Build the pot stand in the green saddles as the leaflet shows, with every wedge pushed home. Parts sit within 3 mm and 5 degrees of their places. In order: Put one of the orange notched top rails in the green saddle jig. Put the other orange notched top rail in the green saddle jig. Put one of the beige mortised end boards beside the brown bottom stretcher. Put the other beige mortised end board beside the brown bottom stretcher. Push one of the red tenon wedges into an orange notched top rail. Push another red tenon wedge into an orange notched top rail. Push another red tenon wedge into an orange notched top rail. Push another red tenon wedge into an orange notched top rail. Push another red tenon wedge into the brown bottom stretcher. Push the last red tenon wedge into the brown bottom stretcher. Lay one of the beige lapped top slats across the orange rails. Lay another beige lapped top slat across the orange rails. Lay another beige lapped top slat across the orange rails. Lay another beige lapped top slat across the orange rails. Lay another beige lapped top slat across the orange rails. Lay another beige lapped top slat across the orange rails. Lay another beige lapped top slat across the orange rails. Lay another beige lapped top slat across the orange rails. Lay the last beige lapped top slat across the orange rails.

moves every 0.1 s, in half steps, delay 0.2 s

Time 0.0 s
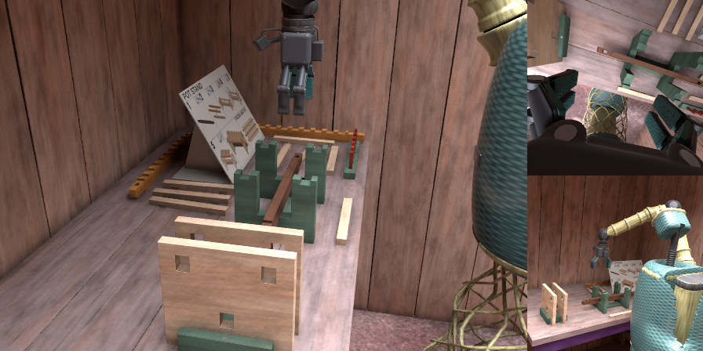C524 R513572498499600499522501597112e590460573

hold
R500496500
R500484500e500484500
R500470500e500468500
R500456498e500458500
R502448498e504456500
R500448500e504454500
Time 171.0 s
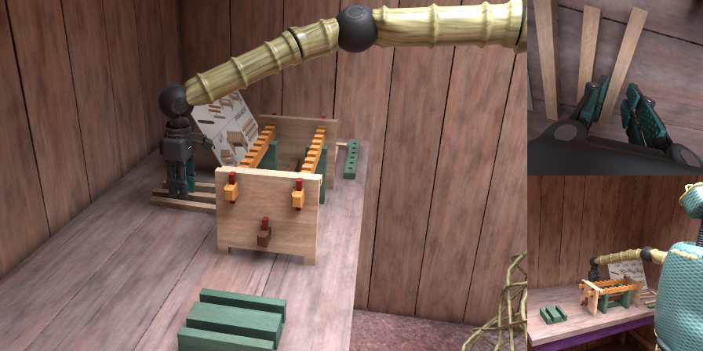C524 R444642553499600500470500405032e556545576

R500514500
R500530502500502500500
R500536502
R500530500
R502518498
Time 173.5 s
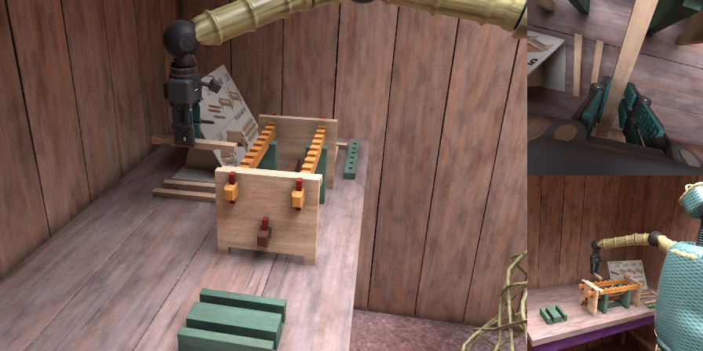C524 R452601546499600502470502404023e561516586

R580452436508496495500
R584462433508496495500
R585472431510496495500e517448492
R585480429510498495500e513456487
R585492429508498495500e510458479
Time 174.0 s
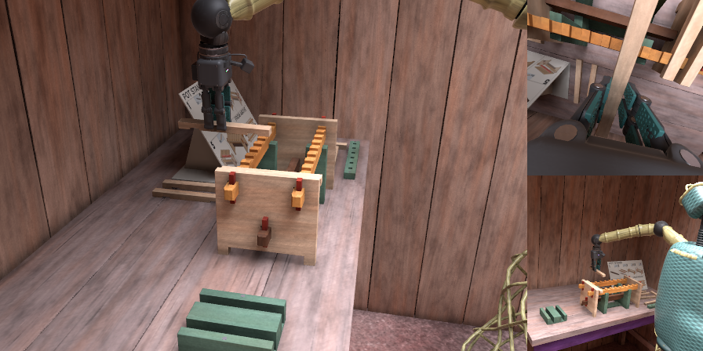C524 R475587528501599511474511404023e568494588

R585506431508496495500e506466475
R576530438508496497500e497484472
R559552450506498497500e489502471
R535560470504500498500e486516479
R519556486e485524487
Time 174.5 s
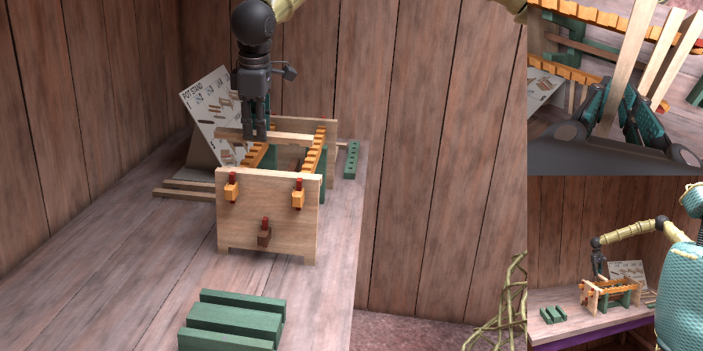C524 R494590512502598518477518404023e569486583

R508534495
hold
hold
hold
R500500500
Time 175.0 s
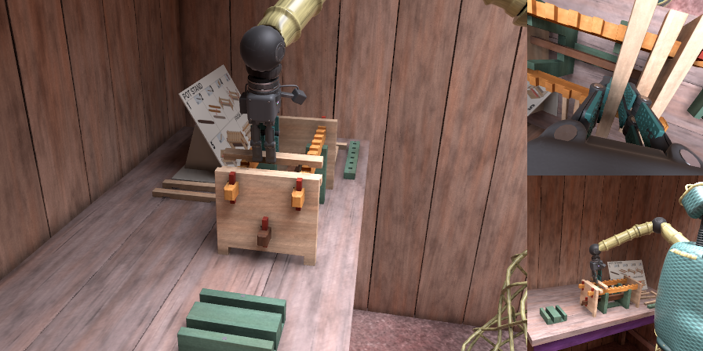C524 R498599510503598519477519405023e567490580

R500504500
R502506498
R504508498
R502510498
R500510498
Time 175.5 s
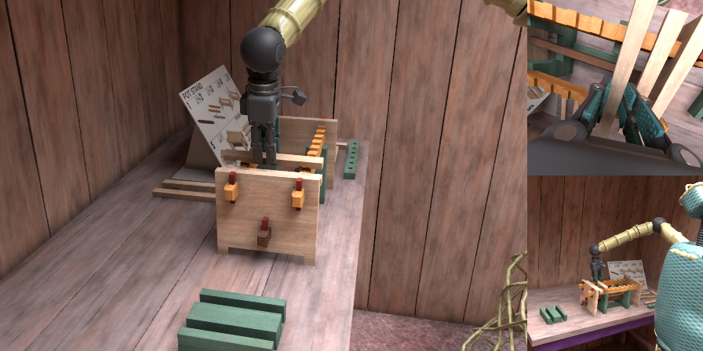C524 R498600509503598519477519405023e566490579

R500506498
R500504496498500500500
R500504498490500503500
R500506504480500504500
R503508506477500506500
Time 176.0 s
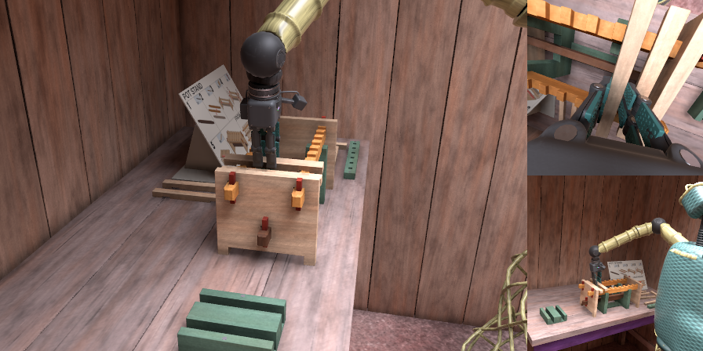C524 R498603509503598518477518404023e566491579

R503510506477500506500
R502508504482500504500
R504506502
R506504499
R506504497
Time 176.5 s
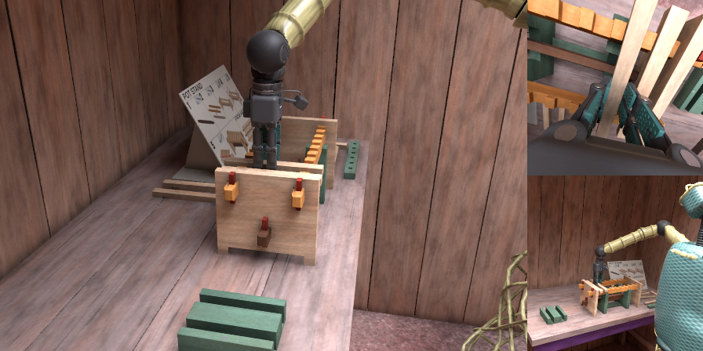C524 R498604510499600499476499403023e569495593

R506504497
R506500499e498508504
R506502499e498508504
R504504500
R502504500
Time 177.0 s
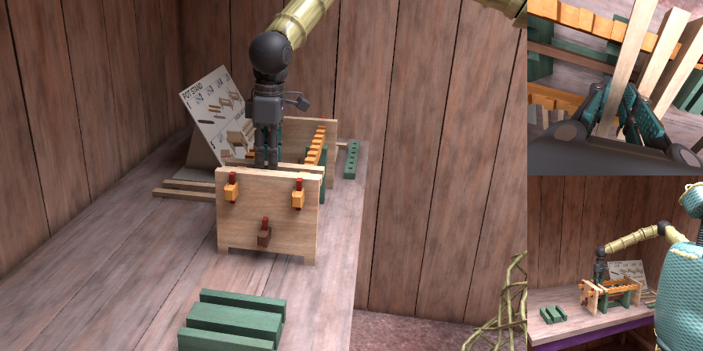C524 R499605510498600500476499403023e569495593

R502504500
hold
hold
R502502500500500500510
R502502500500500500508
hold
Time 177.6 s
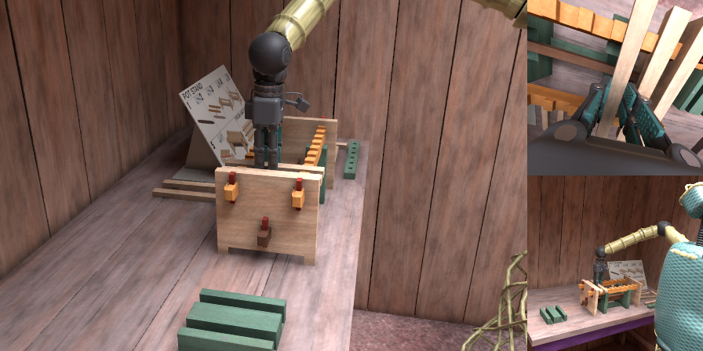C524 R499605510498600499476499403023e569496593

hold
R500486500
R500460502
R503436514502506500500
R512426535502514500500e533460531
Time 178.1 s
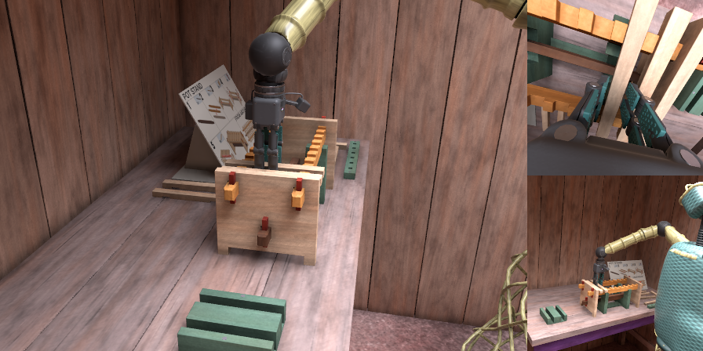C524 R499605510498600499476499403031e569496593

R516432561500524500500
R520450582500532498500
R523466592500536498500e553472563
R524480594500538498500e553482567
R526490596500538498500e550486561
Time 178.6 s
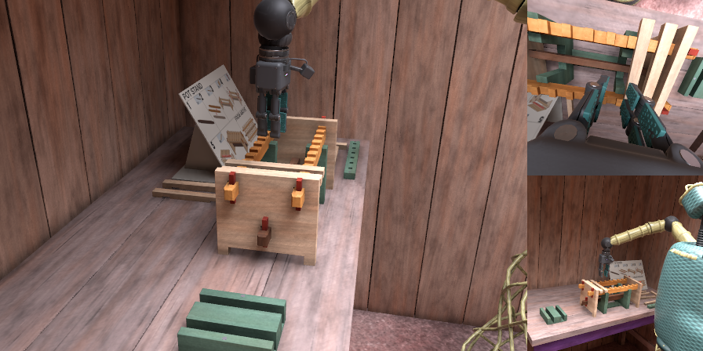C524 R503587525498600500458499409031e582484606

R524496596500538500500e550488557
R526502596502538500500e550492555
R526504594502538500500e549494551
R525510592500538498500e549498549
R524510594500538498500e549500547
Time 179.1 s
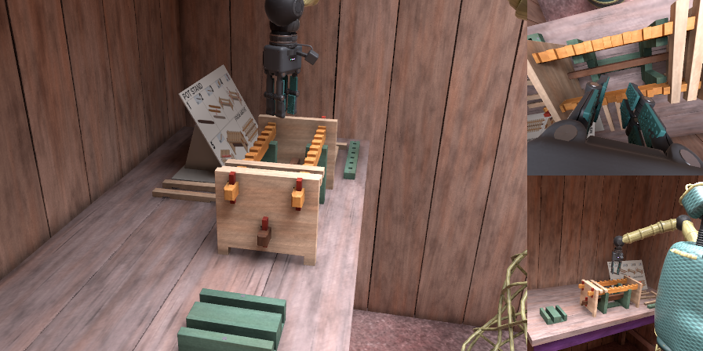C524 R509585548498600500431499428031e593481620

R526514596502538498500e549504547
R526514594502538500500e549506545
R523516592502538500500e549508545
R523518592500538500500
R526522594500538500500
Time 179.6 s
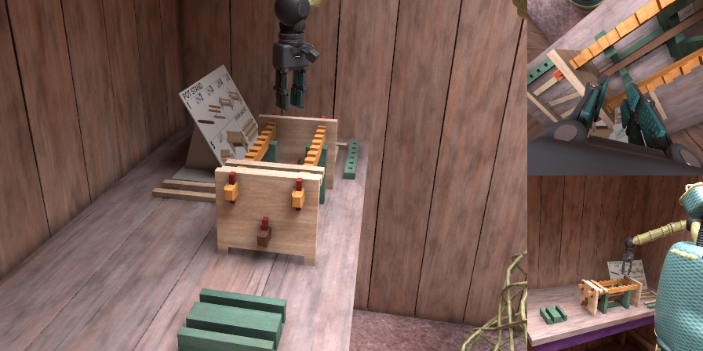C524 R516589577499600500408499460031e610482636

R526528594502538500500
R525532592502536500500e542518536
R524536594502536500500e542526538
R524542594500536500500e538526534
R525550592500538500500e533526531
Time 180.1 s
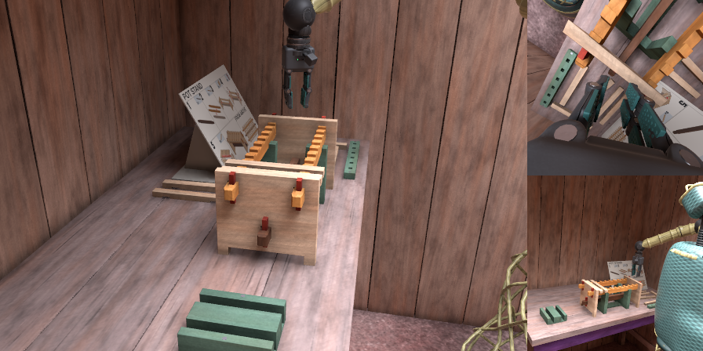C524 R522596600499600500400499491031e620485645

R525558584502536500500e525530528
R522568578502532500500e519534524
R517576571500528500500e508538519
R518586562500526500500e502540516
R513592551502520500500e489542509
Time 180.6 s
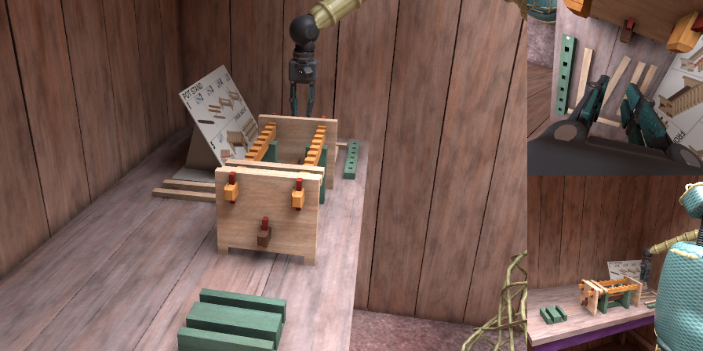C524 R528611624499600500403499524031e628494653

R510598535502514500500e478544504
R506592521502510502500e474540501
R505574510e476532498
R502548502
R502520498500500500500
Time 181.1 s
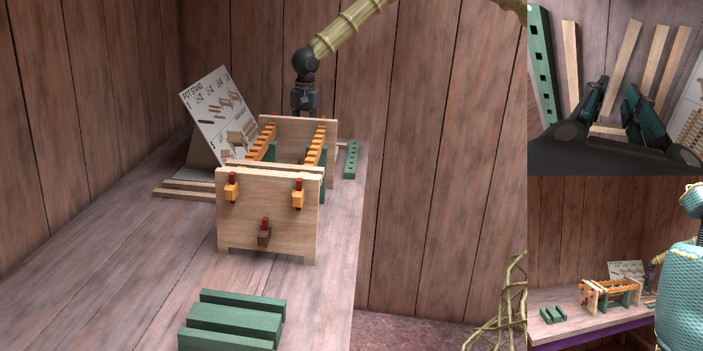C524 R531638637500600500409500541031e623507655

hold
hold
hold
R500516498
R500530498
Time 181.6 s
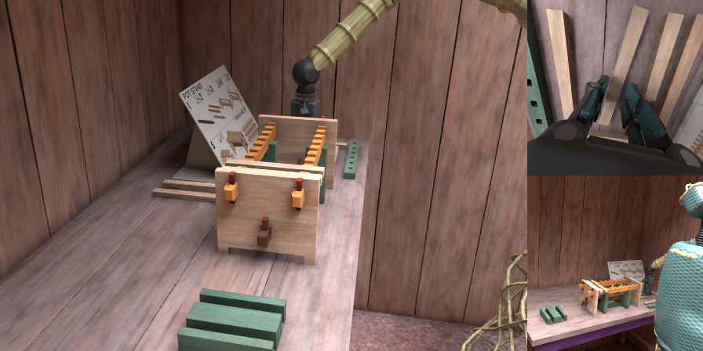C524 R532642637500600500409500541031e622508655

R500534498
R500528500
R502516498
R500504498
hold
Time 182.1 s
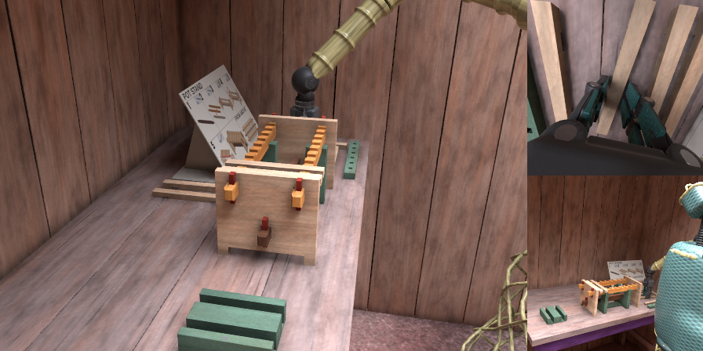C524 R531649637500600500409500541031e619511654

hold
hold
hold
R500498498500500500469
hold
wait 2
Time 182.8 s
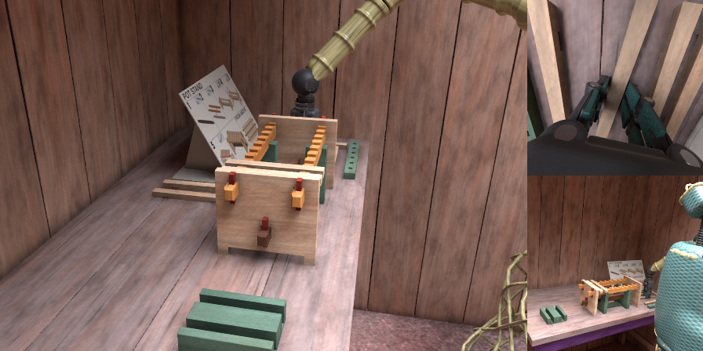C524 R531650637500600500409500541023e619511654

R502484500
R502456500e523482508
R500424498e535470510
R500400498e541456508
R500388498e543450506
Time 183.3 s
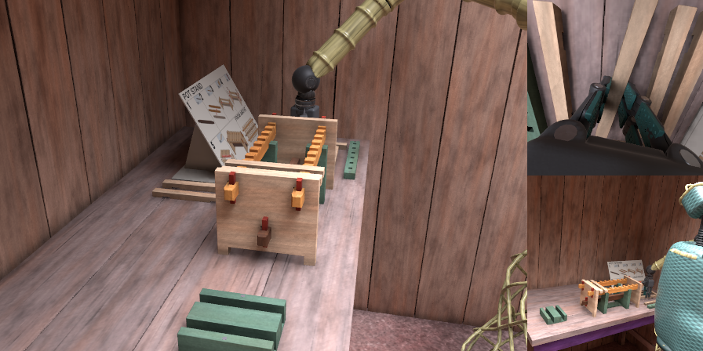C524 R531644637499600500409499541023e623508656

R500386498e541454504
R497388494500502498500e538456502
R497388488500506500500e534456499
R494388481502508500500e529452493
R493390471502512500500e521452488
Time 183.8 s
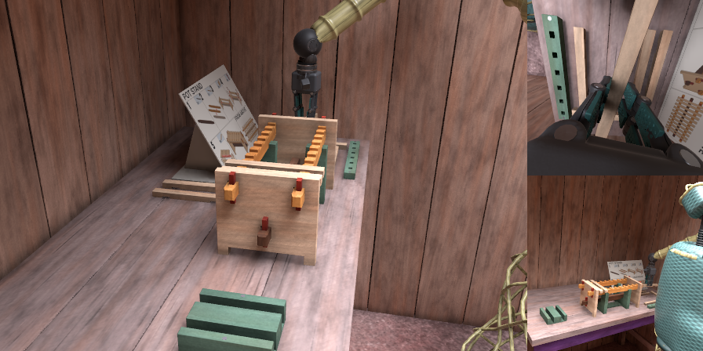C524 R531617637499600500409499542023e633498657

R491396455502520500500
R488406439502526502500
R484426425502532504500
R484446417502536504500e476450462
R483468413502538504500e465456457
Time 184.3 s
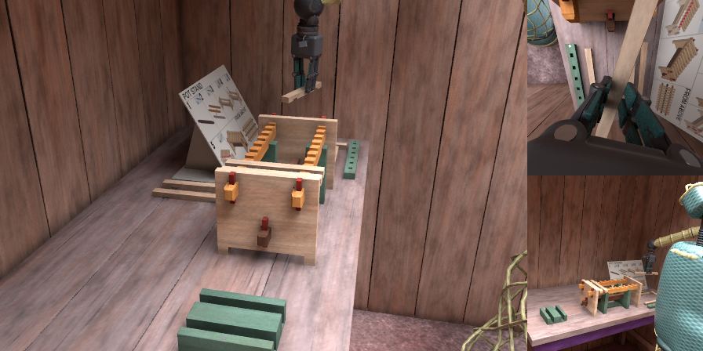C524 R530590627497600502416497555023e637483653

R483486413502538504500e457456450
R483494413504538504500e450458447
R483496413504538504500
R485500413504538502500
R485502413504538502500
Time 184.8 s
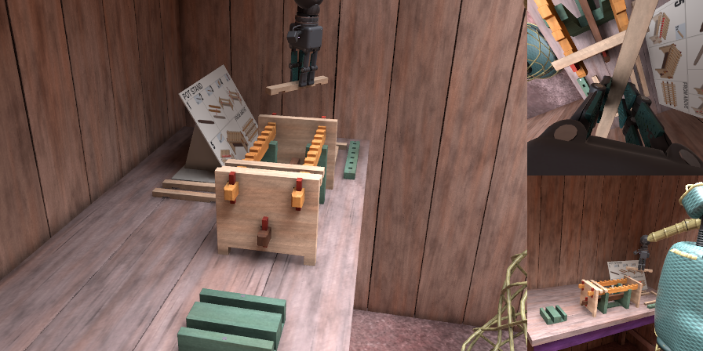C524 R525581602495600507444491582023e625468636

R483502413504538504500e445466429
R483504413504538504500e447472429
R485508415504538502500e444476421
R485512413504538502500e443478415
R483516411504538502500e441482414
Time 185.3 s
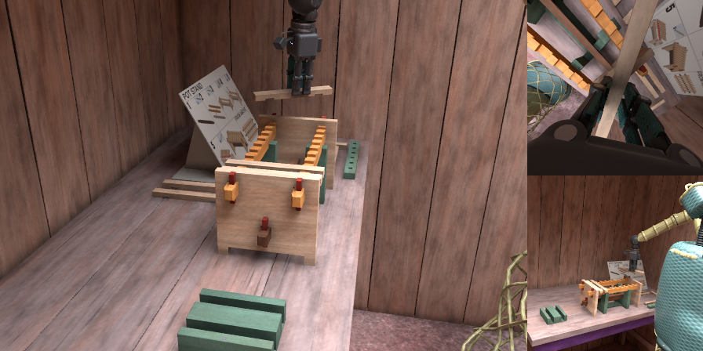C524 R521583579497599513477487596023e609458615

R483520413504538502500e441488410
R486532417506536499500e439500410
R486548419506536499500e435512410
R487558433504528502500e442520427
R492558459502516502500
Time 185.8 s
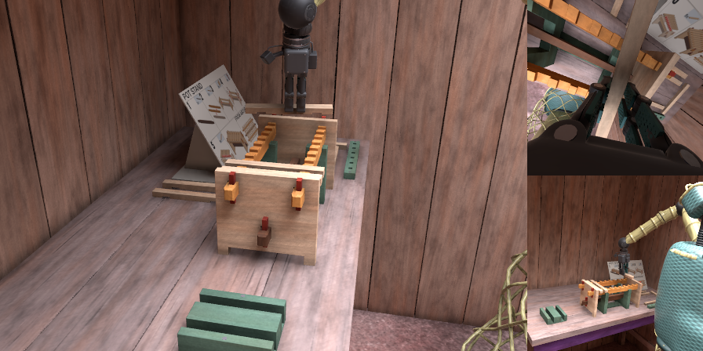C524 R517588558501598517508483598023e596456596

R498542484500508500500
R502516498
hold
hold
hold
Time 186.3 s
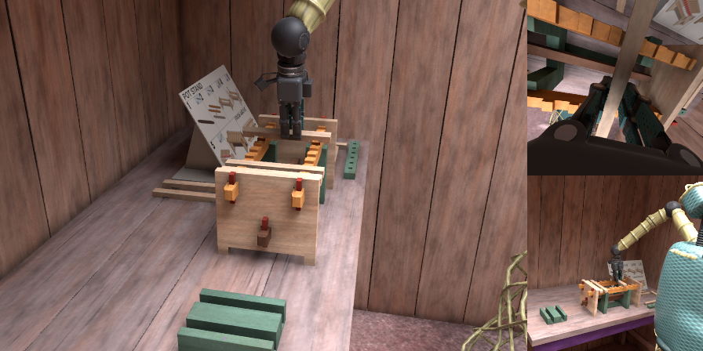C524 R515600548505598519523480595023e586461583

R500502500
R500508500
R500510500
R500510500
R500508498
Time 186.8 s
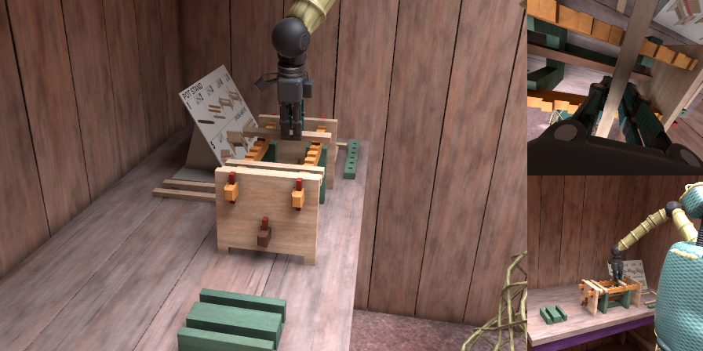C524 R515601548504598519523480595023e585461583

R500504496
R500502496494500503500
R502504500484500506500
R502508504477500506500
R503510506476500504500
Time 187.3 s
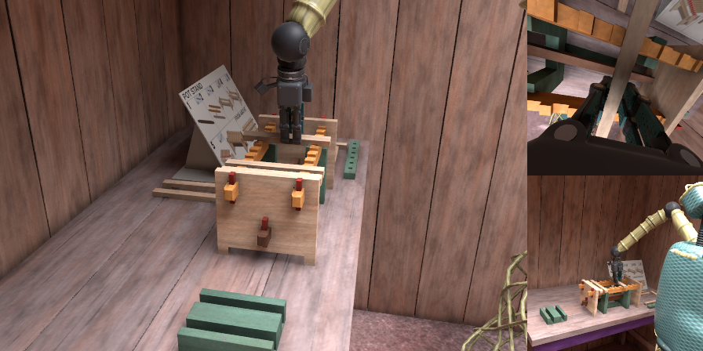C524 R515603548503599516523483596023e586463587

R503510506480500504500e517526569
R504506502486500503500e513518547
R506504499
hold
R504504498
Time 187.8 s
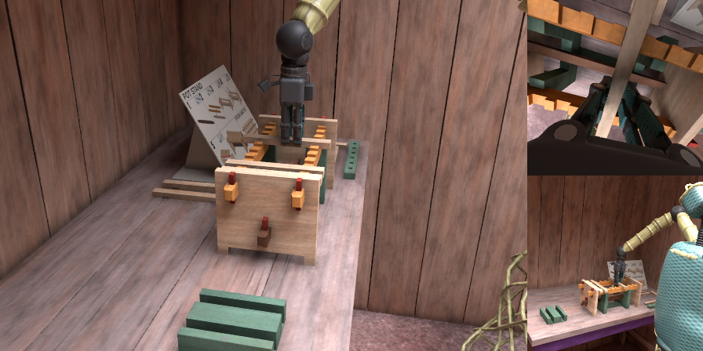C524 R515604549499600499523501597023e589467600

R504500498
R506500499
R504502500
R502504500
R500504498
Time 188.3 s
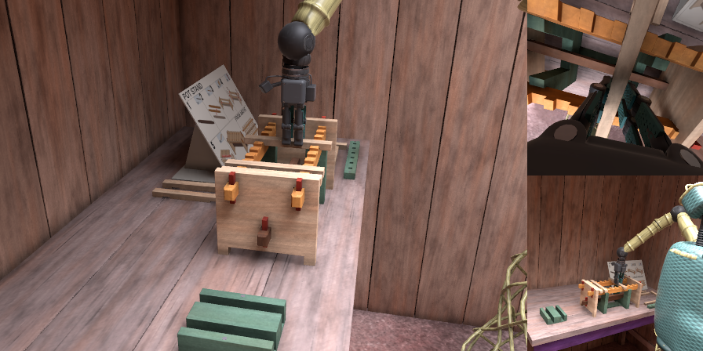C524 R516605549499600499523501597023e589467600

hold
hold
R500500500
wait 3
R500500500500500500510
R500500500500500500508
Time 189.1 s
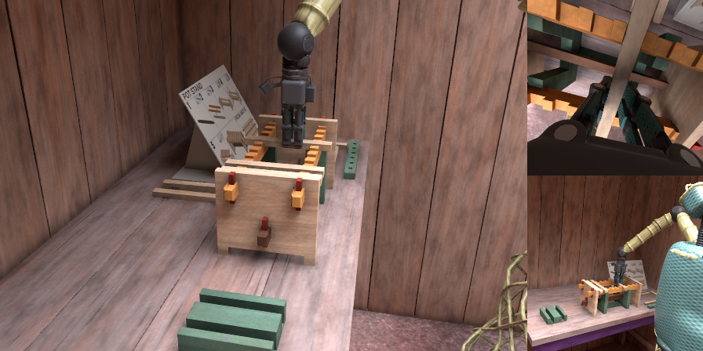C524 R516605549499600499523501597023e589467600

hold
hold
R500490498
R500466500
R501442510500496500500
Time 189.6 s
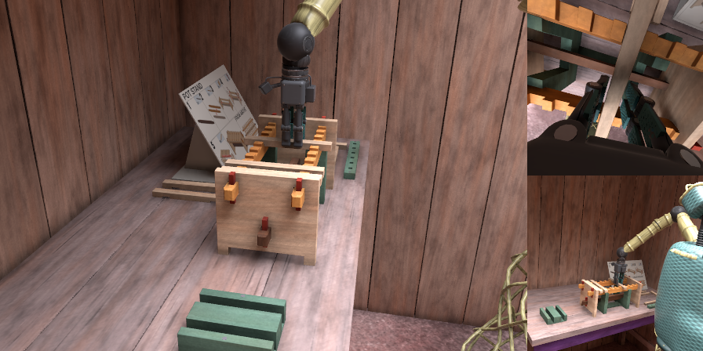C524 R516606549499600499523501597031e589467600

R501430532500486500500e542480538
R498434559500478500500e548492557
R497454585500470500500e548510572
R496476597500464498500e544524576
R494494603502462498500e538534575
